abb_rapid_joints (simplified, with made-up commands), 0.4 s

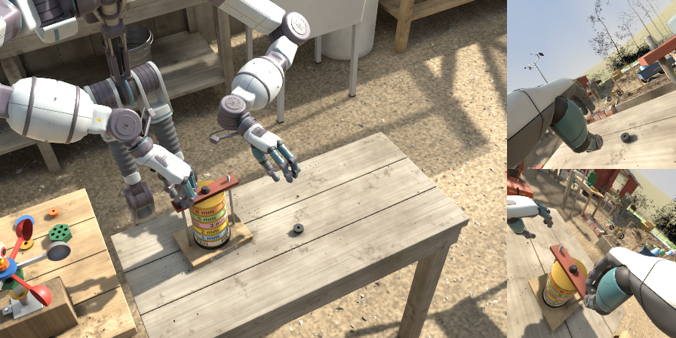R joints 120 48 -129 121 50 -40 68, 617 -123 1018, -1 1 -100, 90 45 -1, 21, tips 22 38 153, 33 77 154, 9 82 155. L joints 40 48 -62 121 -29 -76 86, 650 191 933, 60 14 -79, -77 -16 -62, 59, tips 22 -18 154, 33 -97 155, 9 -98 154. Torso joints 547. Base. Camera 1568 -449 2088, -61 36 -71, 55 83 -5
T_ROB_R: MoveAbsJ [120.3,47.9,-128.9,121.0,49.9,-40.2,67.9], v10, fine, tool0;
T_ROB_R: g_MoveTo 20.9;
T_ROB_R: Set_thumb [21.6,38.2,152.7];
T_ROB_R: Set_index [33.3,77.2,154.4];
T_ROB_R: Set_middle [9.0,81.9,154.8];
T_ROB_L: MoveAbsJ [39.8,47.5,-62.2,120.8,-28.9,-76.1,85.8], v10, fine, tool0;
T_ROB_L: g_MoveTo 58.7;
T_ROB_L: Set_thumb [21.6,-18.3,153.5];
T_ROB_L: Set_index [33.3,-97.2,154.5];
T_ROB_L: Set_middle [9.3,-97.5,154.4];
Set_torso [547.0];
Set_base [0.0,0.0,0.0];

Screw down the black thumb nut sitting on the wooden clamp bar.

T_ROB_R: MoveAbsJ [113.8,40.3,-120.7,122.5,48.1,-75.3,110.8], v100, fine, tool0;
T_ROB_R: g_MoveTo 5.7;
T_ROB_R: Set_thumb [23.5,55.6,147.5];
T_ROB_R: Set_index [31.6,68.0,151.4];
T_ROB_R: Set_middle [8.8,68.9,149.8];
T_ROB_L: MoveAbsJ [39.8,47.5,-62.2,120.8,-28.9,-76.2,85.8], v10, fine, tool0;
T_ROB_L: g_MoveTo 58.6;
T_ROB_L: Set_thumb [21.7,-17.7,153.5];
T_ROB_L: Set_index [33.3,-97.4,154.5];
Set_base [-0.1,-0.1,0.0];
